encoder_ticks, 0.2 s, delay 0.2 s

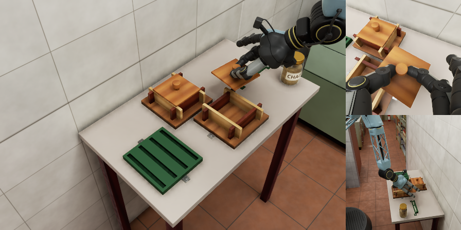R joints 41 46 -5 124 119 42 -75, 617 -346 120, 70 7 -71, 10 -99 0, 18, tips 0 -26 175, 30 95 176, 0 16 176, -30 94 177. Torso joints 542. Camera 380 439 766, 35 -59 -73, -87 -49 -3
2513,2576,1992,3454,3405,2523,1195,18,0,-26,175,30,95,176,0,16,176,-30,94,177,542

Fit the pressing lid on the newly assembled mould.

2481,2561,1999,3546,3450,2560,1100,3,0,-3,166,30,95,177,0,-16,160,-30,94,177,541
